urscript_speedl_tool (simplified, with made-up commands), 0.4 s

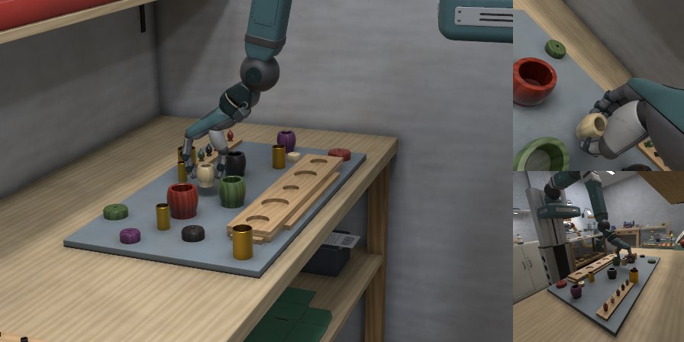R -112 558 1621, 0 100 0, -94 0 34, 33, tips 15 22 124, 24 70 126, 6 70 125. Base. Camera 623, -1 33 95, 100 2 0

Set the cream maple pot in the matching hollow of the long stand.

speedl(in_tool([-0.026, -0.130, -0.104, -0.01, 0.00, 0.05]), a=5)
rq_move(207)
set_thumb([0.000, 0.008, -0.001])
set_index([0.000, -0.003, -0.001])
set_middle([0.000, -0.003, 0.000])
set_base([0.000, 0.000, 0.000])
